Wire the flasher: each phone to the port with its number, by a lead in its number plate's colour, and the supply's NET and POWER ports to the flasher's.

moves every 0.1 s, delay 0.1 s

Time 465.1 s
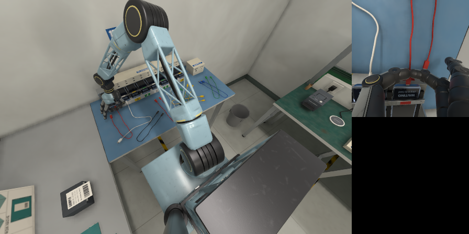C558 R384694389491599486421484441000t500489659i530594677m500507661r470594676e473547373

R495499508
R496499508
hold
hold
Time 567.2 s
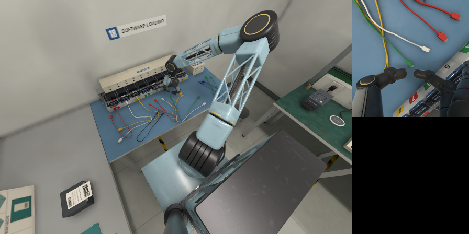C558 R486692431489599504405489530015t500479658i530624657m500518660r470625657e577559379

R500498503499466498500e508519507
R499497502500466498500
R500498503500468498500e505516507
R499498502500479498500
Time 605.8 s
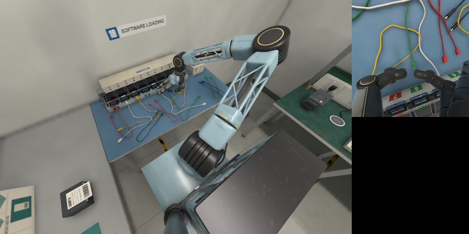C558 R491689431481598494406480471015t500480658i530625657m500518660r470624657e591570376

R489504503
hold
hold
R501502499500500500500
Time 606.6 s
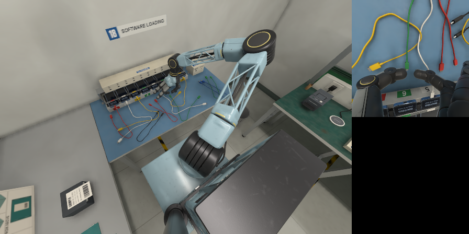C558 R486695430484598491413481454015t500480658i530625657m500518660r470624657e587576382

R504519494
R502516496
R501513499
R500510500
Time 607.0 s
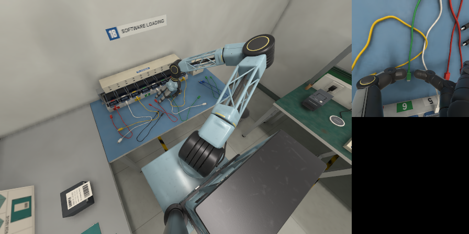C558 R488703427483598491414481453015t500480658i530625657m500518660r470624657e589580383

R500506500
hold
R499503499500499500500t500503501m500497500
Rt500504501m500495500
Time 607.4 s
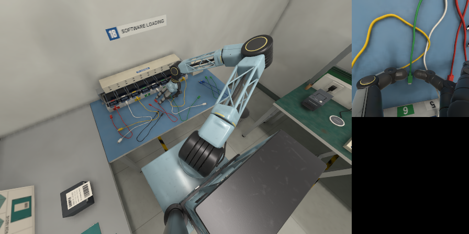C558 R488705428484598491414481453014t500481657i530625657m500518660r470624657e588581384

Rt500504501
Rt500499500m500495500
Rt500499500m500495500
Rm500495500
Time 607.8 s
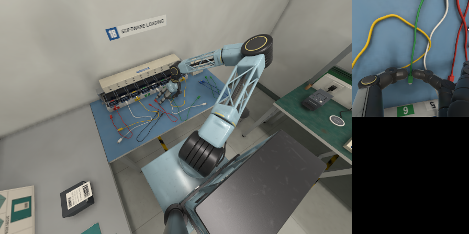C558 R488705428484598491414482452008t500482658i530625657m500513660r470624657e587580384

Rm500495500
Rm500495500
Rm500495500
Rm500498500
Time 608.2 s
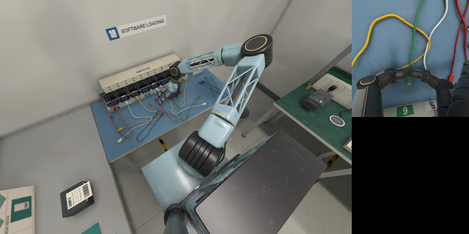C558 R488705427484598491414482452004t500481657i530625657m500508660r470624657e587580384

Rt500505499i500498502m500495497r500498502
Rt500510496i500494505m500488491r500494505
Rt500515493i500493506m500481486r500493506
Rt500516492i500493506m500480486r500492506
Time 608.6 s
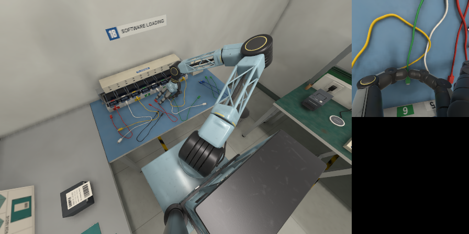C558 R488705428484598491414482452000t500482657i530623658m500504659r470623659e587580384

R498501499i500492506m500480486r500492506
R498499499i500492506m500485490r500492506
R498493499t500515492i500492506m500483489r500492505e504501498
R499484499i500492505m500482488r500492505e505496495
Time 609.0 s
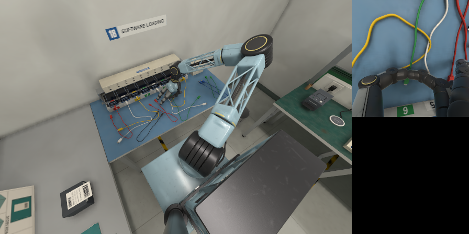C558 R488705427484598491414482452000t500484657i530613666m500501657r470613666e588580384

R500477500t500515492r500492505e504490493
R500475500i500497502m500481487r500492505e503487492
R500481500t500515491i500495503r500492505
R501491500t500513492i500493504m500486489r500491504
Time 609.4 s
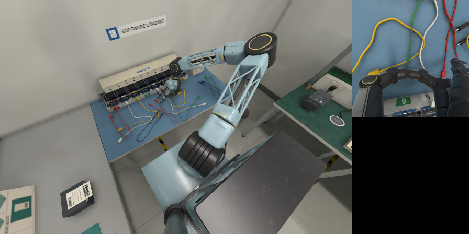C558 R488697427483598491414481452000t500485658i530606671m500501658r470604672e589577381

Rt500509494i500492505m500492493r500491504
R499500500t500505497i500491504m500497497r500491504
Rt500501499i500492504m500503501r500491504
Rt500499500i500503498m500504502r500498500
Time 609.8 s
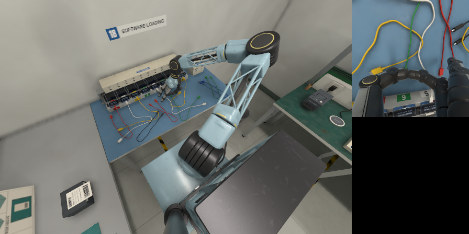C558 R488695427483598491414481452000t500485657i530598676m500503657r470593677e589576380

R501500501500498500500i500507496r500506497
R505499504501487499500t500497499i500511493m500506501r500515493
R509498507501474499500t500494500i500518489m500511502r500520489e503513504
R509498507501466498500t500493500i500520486m500514501r500522487e502516506
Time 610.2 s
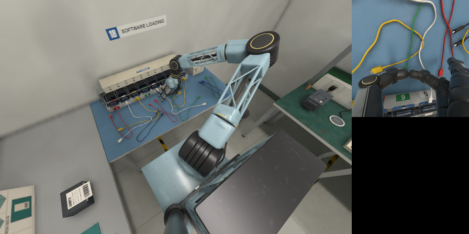C558 R489694428484598490418482446000t500484657i530601674m500507659r470596676e589576380

R509498507502464498500i500519486e499515507
R507498506502464498500t500498500m500505500r500513491e497511507
R507498505502465498500i500509492r500510492e497508506
R507499505502465499500i500503497e497507505
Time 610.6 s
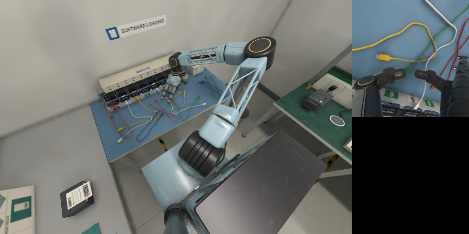C558 R493693431492599487455484412019t500478657i530621660m500520660r470617663e590582383

R507498505502464499500i500501499e498507504
R507498505503464499500t500501501i500501499e500506502
R507498505503465499500i500503497m500499500e501505501
R507498505503465500500e503505500
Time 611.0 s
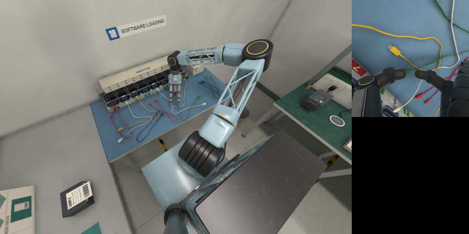C558 R496692433500599488505488401019t500478657i530622659m500520660r470624657e590586384

R508498505502465500500t500501500e504504499
R510498506502465501500e506504497
R511497506502468501500e509504495
R507498504501480500500e506503497
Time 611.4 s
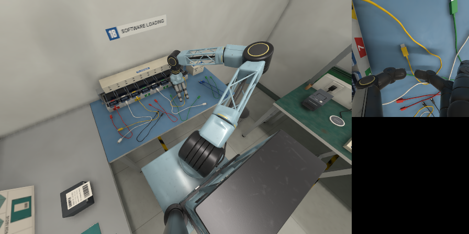C558 R499692435504600492553491416018t500479658i530622659m500519660r470624657e592588384

R502499502
hold
hold
R500510500501502500500
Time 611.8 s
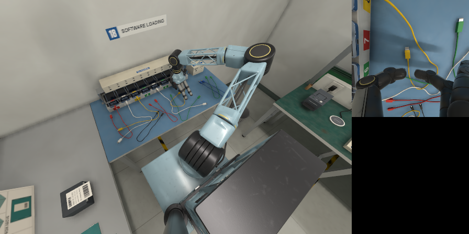C558 R502691437505600494568492427017t500479658i530622659m500519660r470624657e593589383

R500520501
R501525501500502500500e500515505
R501522501500503500500e501514504
R500518501e500513504
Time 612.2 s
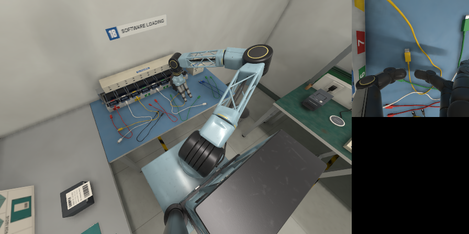C558 R502698437505600494566492425017t500479658i530622659m500519660r470625657e593592384

R500515500e500510503
R500513500e500507502
R501510500
R500505500
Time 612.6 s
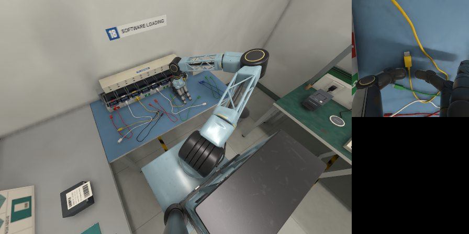C558 R502705437505600494564492424017t500479658i530622659m500519660r470625657e592596386

hold
Rt500501500i500502498m500499500
Rt500504500m500495500
hold
Rt500504500i500503497m500495500
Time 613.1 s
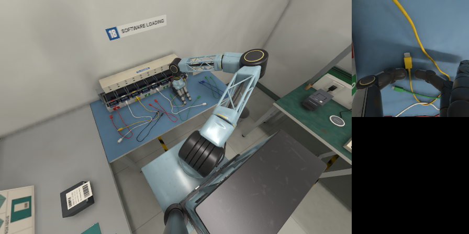C558 R502706437505600494564492424015t500480657i530622660m500518660r470625657e592597386

Rt500503500m500495500
Rt500503500m500495500
Rt500503500m500495500
Rt500504500m500495500
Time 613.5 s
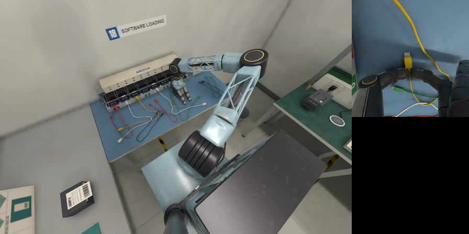C558 R502706437505600494564492424005t500484657i530621661m500512660r470625657e592597386

hold
Rt500504500
Rt500499500m500496500
Rm500495500
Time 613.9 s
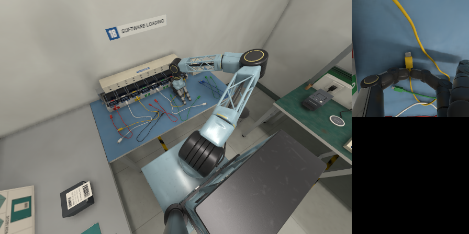C558 R502706437505600494564492424000t500487658i530621661m500508660r470625657e592597386

Rt500502499i500503497m500495497r500499501
Rt500504499i500502498m500495497r500496503
Ri500501499r500494505
R500499500i500501499m500495497
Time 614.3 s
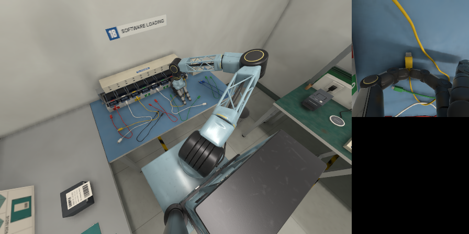C558 R502706437505600494564492424000t500486658i530620661m500507661r470623658e592597386

R500496500r500496503
R500487500t500504498r500497502
R500479500i500502499m500494496r500497502
R500475500t500505497i500501499m500493495r500498502e502487495
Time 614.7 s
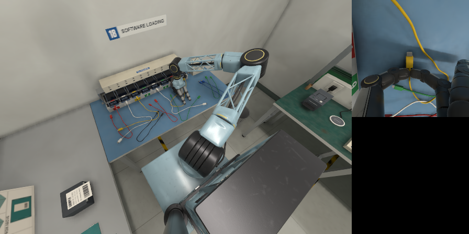C558 R502704437505600494564492424000t500487658i530618663m500507661r470617663e592595385

R500477499m500492495r500497502e503490495
R500486500i500498501r500497503
Rt500506497i500496503m500491494r500497502
Ri500495504m500490494r500497502
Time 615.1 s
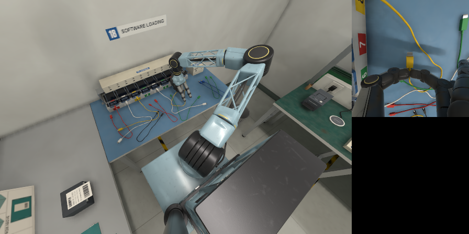C558 R502695437505600495564493424000t500487658i530618663m500507661r470614665e593591384

R500500500t500507496i500494504
R501499498i500496503m500489493r500498501
R509500492500503500500t500508496m500488493r500498501
R519500485500507500500i500497502m500487492r500497502
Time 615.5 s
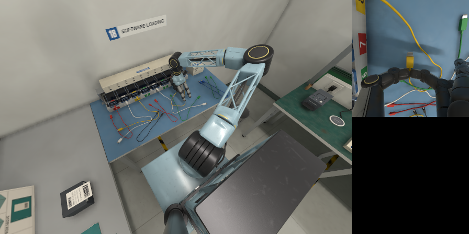C558 R502695437505600494564492424000t500487658i530612667m500507661r470611667e593591384

R528501479500512500500t500509495e525494478
R532502478499514501500m500485491r500497502e527496475
R534503481499512501500t500509494i500497501m500485490e527497474
R533505486499507500500t500510494i500497502m500484490r500497502e523498477
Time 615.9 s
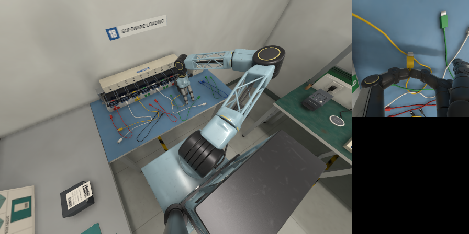C558 R512695429504600494552493415000t500488658i530609669m500507661r470608669e602588375

R526509491i500496502m500483489r500497502e517502484
R518512495t500511493i500497502r500497502e511505491
R510513498i500497502m500482488r500497502e506507497
R505514499t500512492i500497502m500481487r500497501e502508501
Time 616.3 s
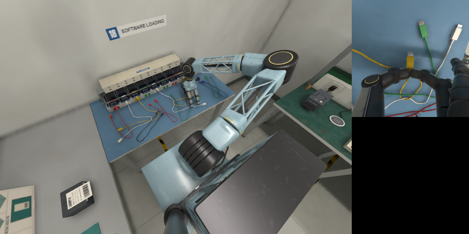C558 R523699425503600493547492412000t500488658i530605671m500507661r470605671e610588368

R502513500i500497502r500497501
R500510500t500513492i500497501m500480486r500497501
R499505500m500479486r500498501
Rt500514491i500498501m500479485r500498501
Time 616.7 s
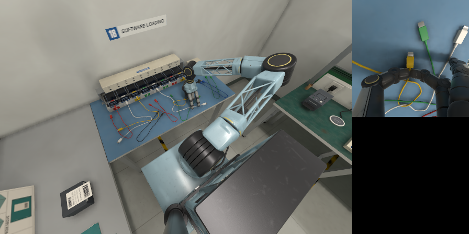C558 R524704425503600492547492412000t500488658i530602673m500507661r470601673e610591368

R500500500501501500500i500496502m500478484r500497502
Rt500515490m500477483r500497502
Ri500495502r500497502
Rr500498501
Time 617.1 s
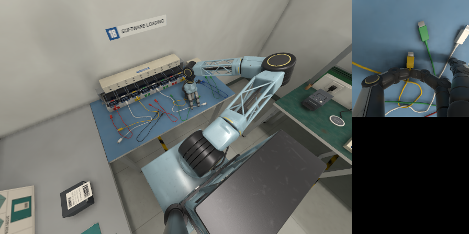C558 R524704425504600493546492412000t500488658i530601673m500507661r470599674e610591369

Rt500509493i500503498m500484488r500506497
Rt500500497i500516491m500499495r500512493
Rt500493500i500518488m500509499r500525484
Rt500492500i500516489m500511499r500522484
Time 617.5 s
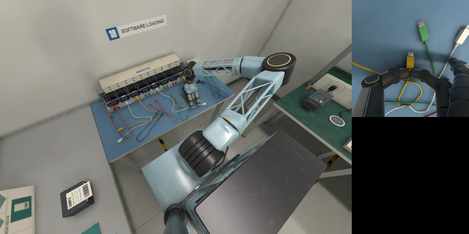C558 R524704425504600493546492412000t500488658i530605671m500507660r470603673e610591369

Rt500491501i500512490m500511501r500514489
Rt500496501m500505501r500505496
Rt500499500r500505496
hold
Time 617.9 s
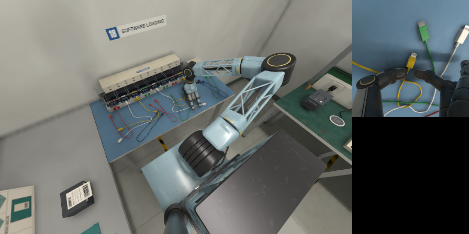C558 R524704425503600493546492412015t500480658i530623658m500518660r470621661e610591368

hold
R502488501t500499500
R502476503499501500500e501488494
R493468504499510500500e494484499
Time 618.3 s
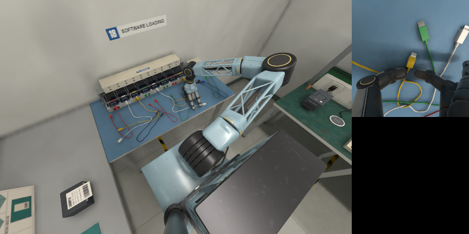C558 R525703425503600493546492412015t500480658i530624657m500518660r470624658e610590368

R481469506498520499500e488483506
R474474507498528499500e481483512
R473482506497531500500e481487513
R475488506497532500500e483491512
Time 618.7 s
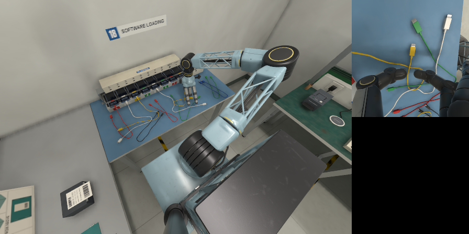C558 R519691427502600491523490403015t500480658i530624657m500518660r470623658e606583370

R476492506497532500500e484493511
R475496505498532501500e485494510
R476498505498532501500e486494509
R475501505498532501500e487496509
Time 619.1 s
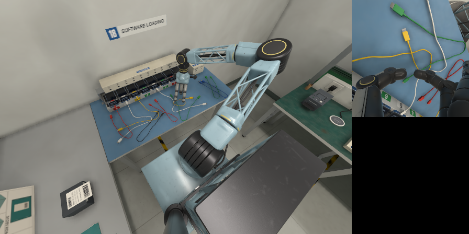C558 R508687429497599487476487404015t500480658i530624657m500518660r470623658e599579374

R475503506498532502500e487496508
R473505505498532502500e487496508
R472506505498531502500e486496509
R472507505499527502500e486498510
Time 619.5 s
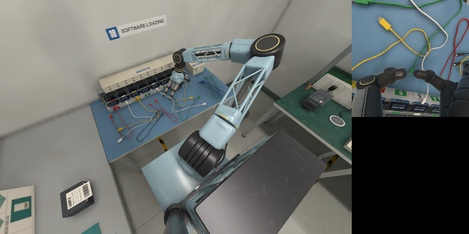C558 R497688432489599487435483426015t500480658i530624657m500518660r470623658e593577378

R475508505500522502500
R484505503500512502500
R494502501500504501500
hold
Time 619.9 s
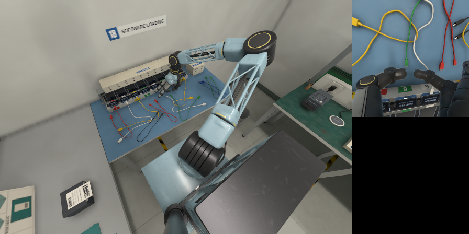C558 R487691434484598490416481450015t500480658i530624657m500518660r470623658e587576382

hold
R504509495500498500500
R508518490500497500500
R509522489500497500500
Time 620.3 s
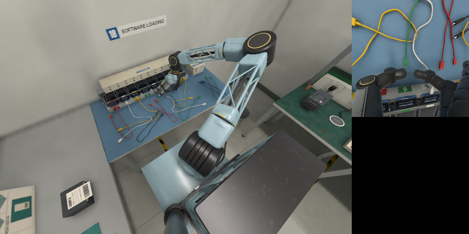C558 R487692433484598490416481449015t500480658i530625657m500518660r470623658e587577382

R507521492501497500500e507511500
R505519494
R503517497
R500512499
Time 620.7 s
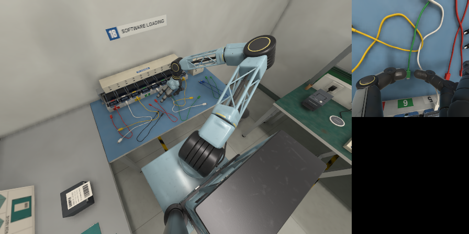C558 R491701429484598490418481446015t500479658i530624657m500518660r470623658e590581382

R500510500
R500506500
hold
Rt500501501m500498500
